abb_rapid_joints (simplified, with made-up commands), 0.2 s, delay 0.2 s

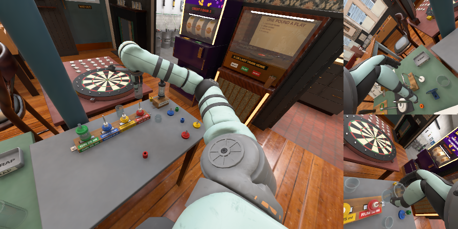R joints 59 72 -31 99 94 -130 125, 549 -416 191, 1 -1 -100, 61 -79 1, 35, tips 13 16 104, 17 63 105, 3 63 105. L joints 97 75 -61 113 109 -101 93, 515 205 284, 0 0 -100, -100 0 0, 81, tips 13 10 103, 18 -89 104, 3 -90 105. Torso joints 234. Base. Head -52 37. Camera 117 -69 516, 40 -63 -66, -78 -61 11
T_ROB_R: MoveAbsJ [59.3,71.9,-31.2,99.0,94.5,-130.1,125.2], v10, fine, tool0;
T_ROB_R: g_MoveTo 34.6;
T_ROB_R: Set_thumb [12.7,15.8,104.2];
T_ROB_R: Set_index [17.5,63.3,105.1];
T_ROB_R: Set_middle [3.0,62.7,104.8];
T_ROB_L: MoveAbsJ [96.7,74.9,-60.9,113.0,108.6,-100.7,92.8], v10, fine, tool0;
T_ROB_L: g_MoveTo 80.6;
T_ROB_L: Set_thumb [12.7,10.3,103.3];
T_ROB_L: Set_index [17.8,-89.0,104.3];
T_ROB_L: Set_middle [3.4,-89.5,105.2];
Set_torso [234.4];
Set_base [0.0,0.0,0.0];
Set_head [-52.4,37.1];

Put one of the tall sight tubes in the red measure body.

T_ROB_R: MoveAbsJ [53.7,71.1,-32.7,103.0,90.0,-126.0,127.7], v200, fine, tool0;
T_ROB_R: g_MoveTo 20.2;
T_ROB_R: Set_thumb [13.8,28.6,101.7];
T_ROB_R: Set_index [17.1,53.4,103.4];
T_ROB_R: Set_middle [3.4,58.9,104.0];
